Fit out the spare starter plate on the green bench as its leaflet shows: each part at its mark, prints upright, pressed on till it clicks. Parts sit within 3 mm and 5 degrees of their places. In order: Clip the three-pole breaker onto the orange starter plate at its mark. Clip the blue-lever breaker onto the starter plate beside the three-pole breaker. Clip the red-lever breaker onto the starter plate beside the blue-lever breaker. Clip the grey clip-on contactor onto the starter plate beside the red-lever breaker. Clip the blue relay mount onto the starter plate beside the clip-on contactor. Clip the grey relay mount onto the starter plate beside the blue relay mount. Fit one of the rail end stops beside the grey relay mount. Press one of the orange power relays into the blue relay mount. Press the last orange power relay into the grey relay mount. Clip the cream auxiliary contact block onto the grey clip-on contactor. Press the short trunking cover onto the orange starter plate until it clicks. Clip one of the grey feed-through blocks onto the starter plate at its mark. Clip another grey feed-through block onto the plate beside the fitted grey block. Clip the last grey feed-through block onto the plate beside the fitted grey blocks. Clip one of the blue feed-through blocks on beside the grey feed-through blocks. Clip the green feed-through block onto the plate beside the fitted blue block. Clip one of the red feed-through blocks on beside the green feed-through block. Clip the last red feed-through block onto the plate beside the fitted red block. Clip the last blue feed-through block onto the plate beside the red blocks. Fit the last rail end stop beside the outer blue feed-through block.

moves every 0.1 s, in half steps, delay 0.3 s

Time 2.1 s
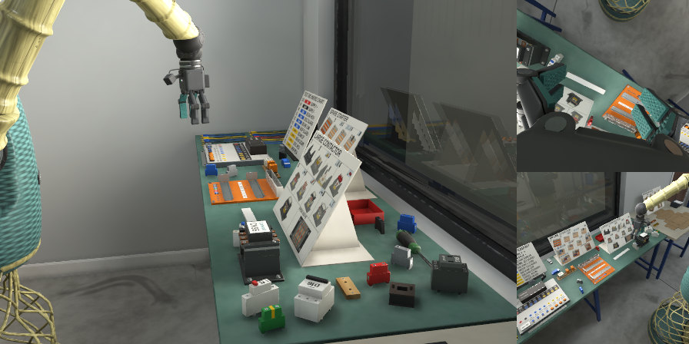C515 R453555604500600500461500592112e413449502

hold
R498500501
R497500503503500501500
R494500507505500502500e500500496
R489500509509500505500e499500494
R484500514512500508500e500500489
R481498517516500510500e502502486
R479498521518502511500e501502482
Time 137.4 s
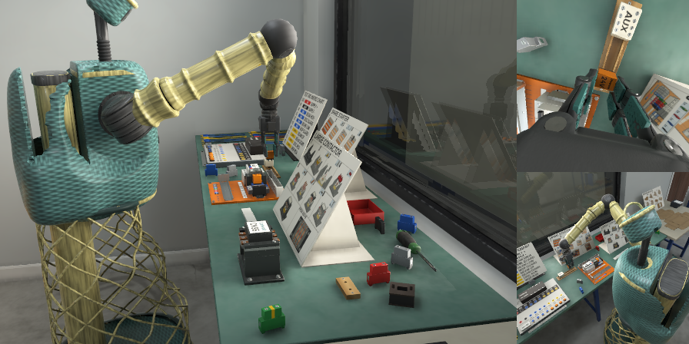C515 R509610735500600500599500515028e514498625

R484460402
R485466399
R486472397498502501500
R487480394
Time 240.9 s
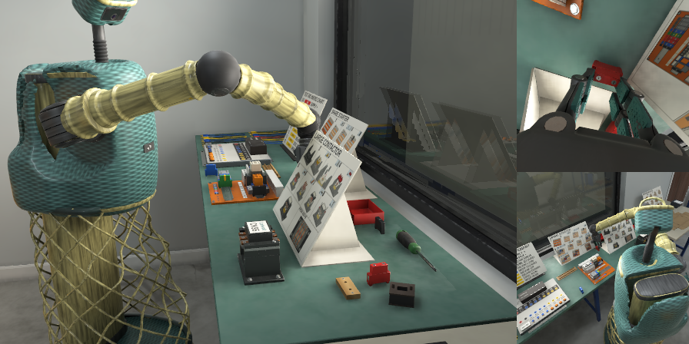C515 R542624646503598480598500518036e474520569

R498482501
R489466505
R475456513
R454448525500502500500
R436442533
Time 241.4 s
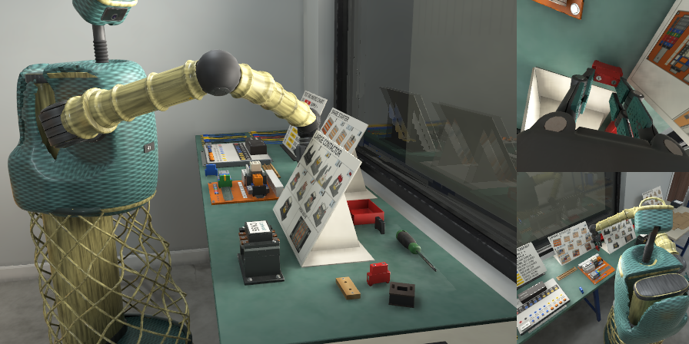C515 R542622646503598480598501518036e473518569

R423442535
R416446533
R412452533500502500500
R407458531
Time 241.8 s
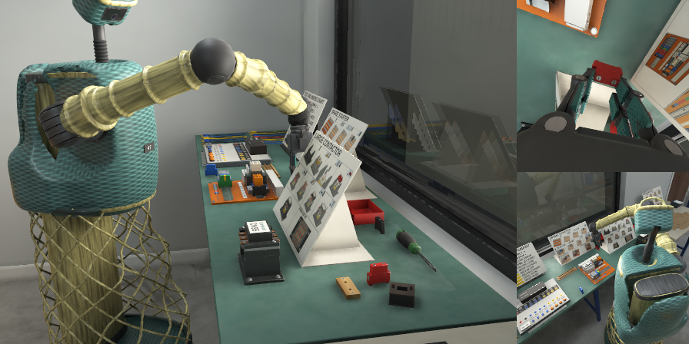C515 R531611652504598480598500517036e469508568

R402464531501502502500
R401472529
R401484529499502503500
R399498530
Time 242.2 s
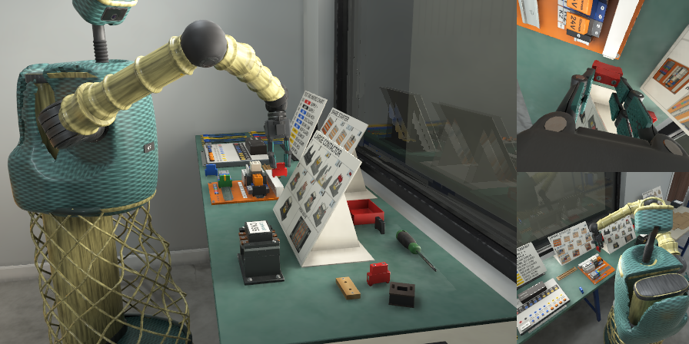C515 R511601659504598480599499517036e464498568

R401514534501502502500
R405526538501502502500
R416540547
R425550554
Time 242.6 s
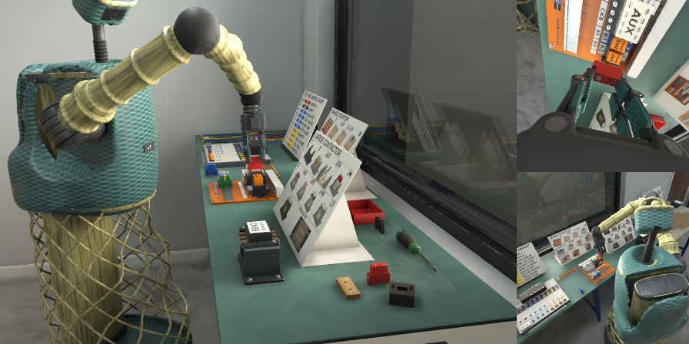C515 R490599665504598480599499516036e462492571

R440554556501502502500
R454552549
R472540535
R487526519
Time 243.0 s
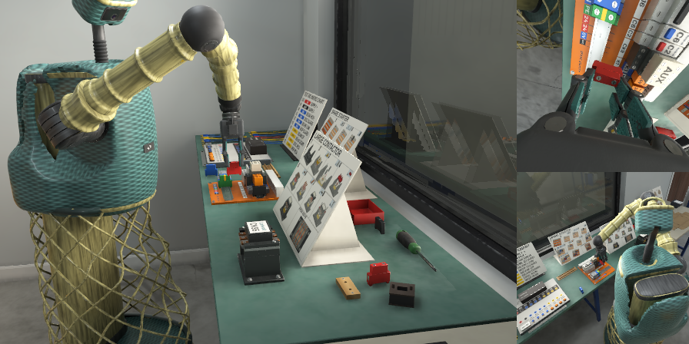C515 R473608676503598480599500515036e467494584

R495512509
hold
R500500500
hold
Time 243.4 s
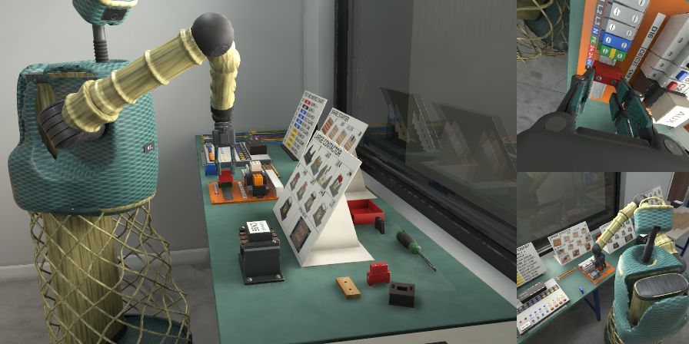C515 R467616682502598480599500514036e470497591

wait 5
R498504505
R499510512
R498514514
R499514512
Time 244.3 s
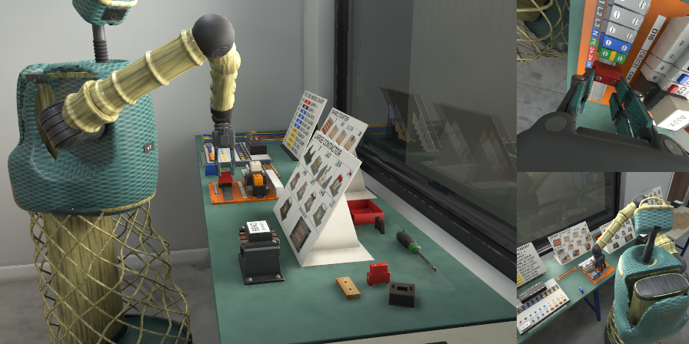C515 R467617683502598480599500514036e471497592

R499514507502500499500
R499514503
R498514501
R499516503
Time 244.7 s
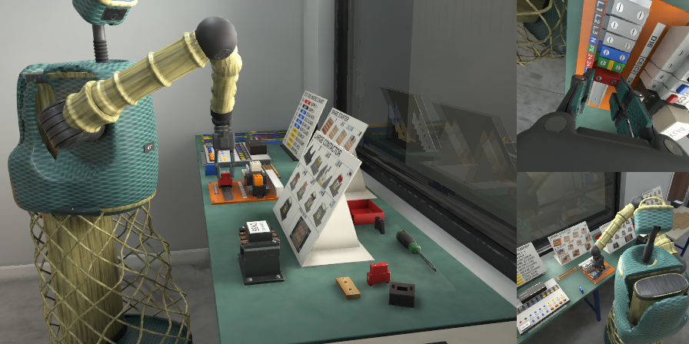C515 R467619685502598481599500514036e472499595

R499520503497500499500
R500522500
R499528498497500499500
R499532498
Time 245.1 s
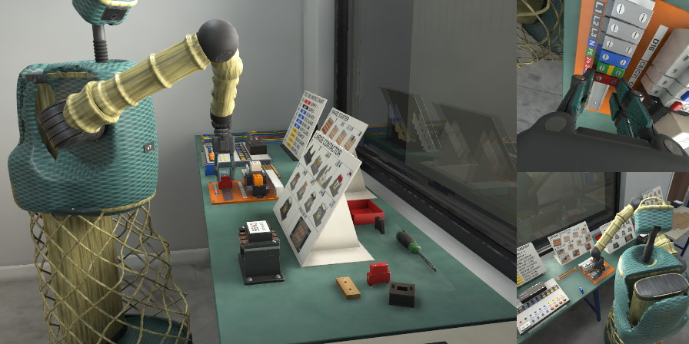C515 R467622686503598480599500514036e473500596

R499534498
hold
hold
R500520500498500501500
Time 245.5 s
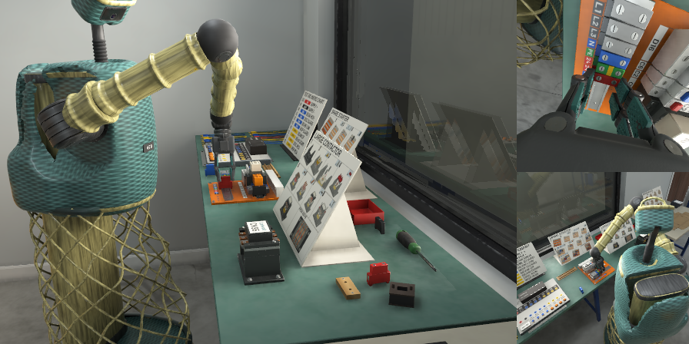C515 R467622686503598481599499514036e473500596

R500508500500500500500
R500502500
R500496500
hold
hold
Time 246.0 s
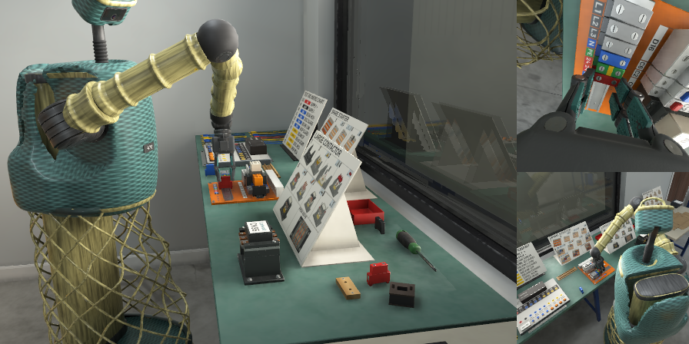C515 R467622686503598481599499514036e473500596

R500496500500500500514
hold
hold
hold
hold
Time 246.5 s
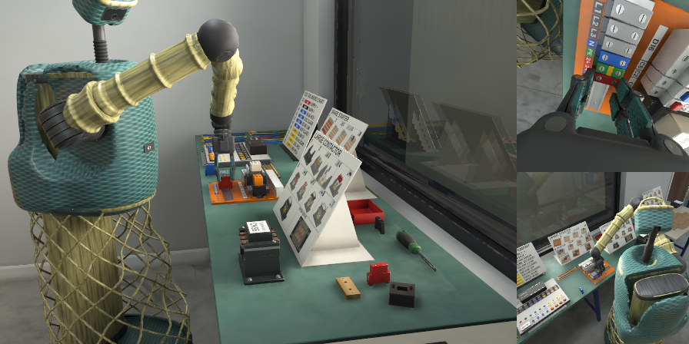C515 R467621686503598481599500514051e473500596

hold
hold
R500486500
R500474500
R500468496
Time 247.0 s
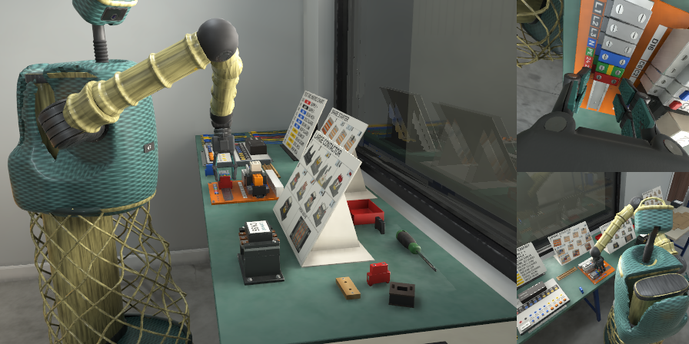C515 R467621686503598481599500514051e473500596

R502468486
R510472460
R517478431500500500527
R522480409
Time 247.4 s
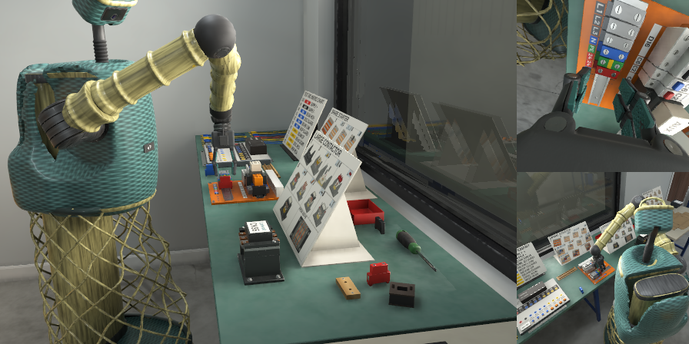C515 R467615684503598481599499514051e470496593

R524480397
R522482393501502502500
R521484392
R519484391502502499500e444502387
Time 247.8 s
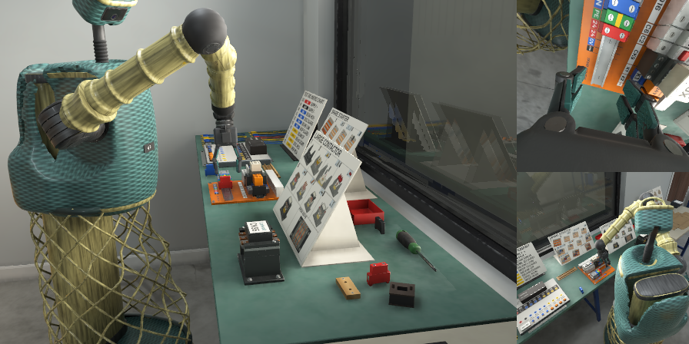C515 R472610666503598481599499514078e464493573

R518482389502502499500e438506388
R516482390501504502500
R516484390501504502500
R515484392502502499500
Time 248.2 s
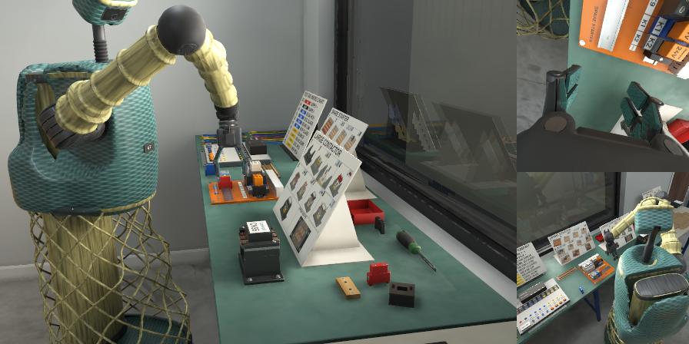C515 R476607642503599483599499513078e451494548

R512484391502502499500
R512484391503504501500
R512488391
R514488390502504499500
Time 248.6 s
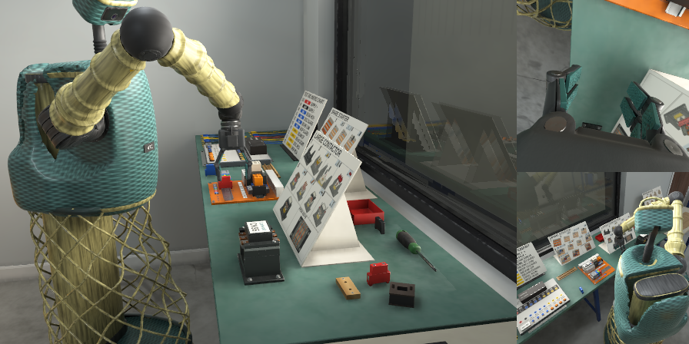C515 R479603618502599485599499511078e434495526

R514488390502504499500e415528429
R514490390503504501500e421534437
R514494390
R517494391502504499500
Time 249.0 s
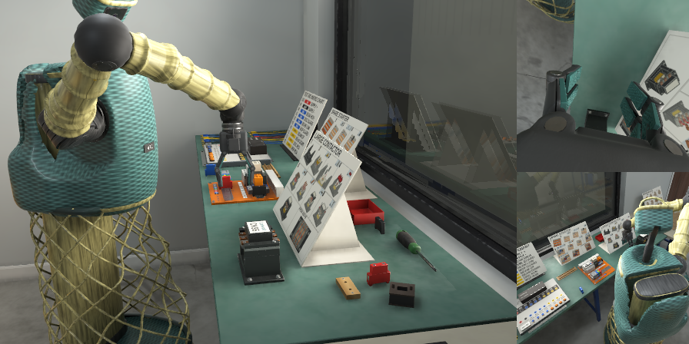C515 R481600594502599488600499508078e415500509

R517494391502504499500
R516496390503504501500
R519498391
R520498390502504499500
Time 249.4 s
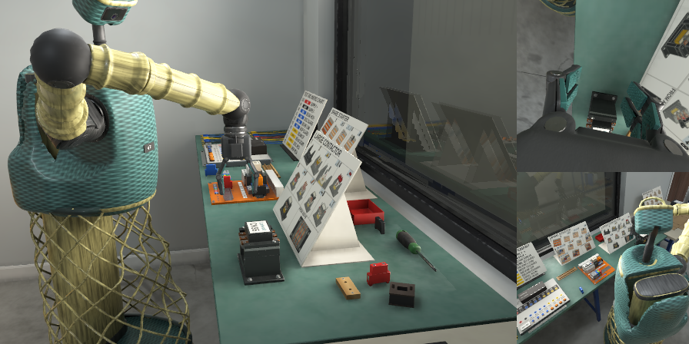C515 R484599570501600491600500505078e399507498

R521498392502504499500e454532475
R521500392502504499500e462532480
R523504391502504499500e468526484
R523504391e475522487
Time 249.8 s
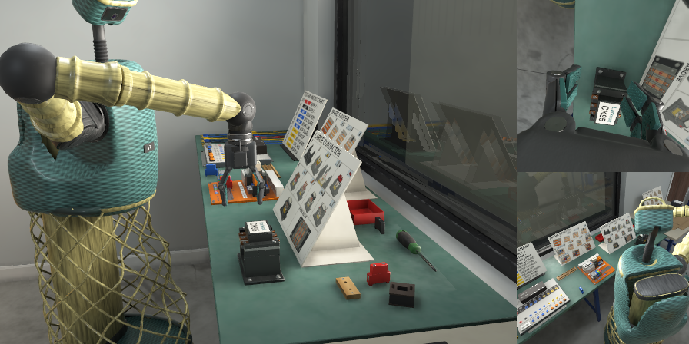C515 R488599546500600494600500503078e386514492

R522504393500504500500e482520490
R524504393502504499500
R526506392502502499500
R526506392502502499500
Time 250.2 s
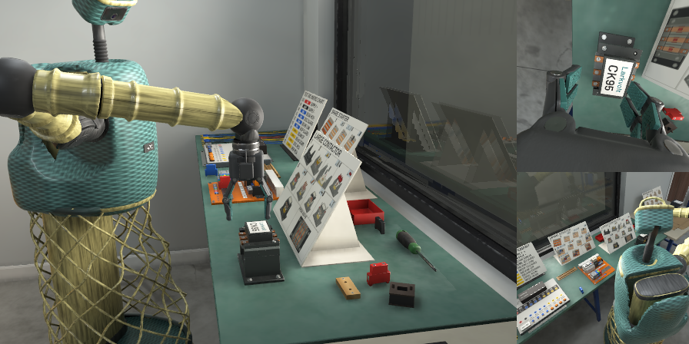C515 R492600522500600496600500500078e380519488

R526508394500504500500
R526510394500504500500
R526510394
R526510394500502500500
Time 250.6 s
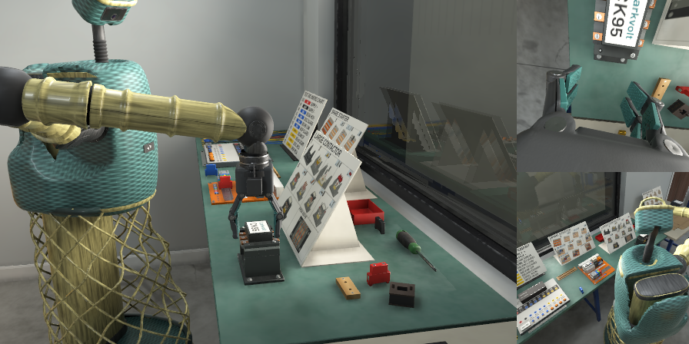C515 R498602498500600499600500498078e380523487

R529512395
R532514396499502498500
R532516396499500498500
R529518404
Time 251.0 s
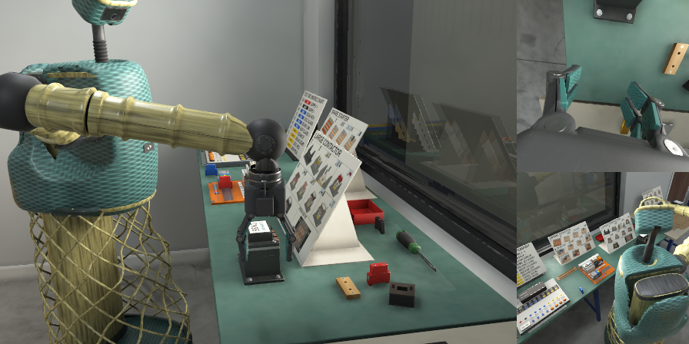C515 R503604474499600500600501496078e386526488

R528518417
R519516441
R514512467
R508506490
